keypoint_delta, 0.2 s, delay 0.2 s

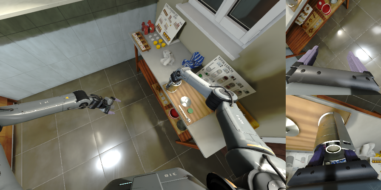R 311 809 468, 28 90 33, -77 0 64, 60. L -212 725 196, 39 91 10, -45 28 -85, 94. Base. Camera 953, 0 93 38, 100 0 0

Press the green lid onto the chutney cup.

R500487500 L500500500 B500500500
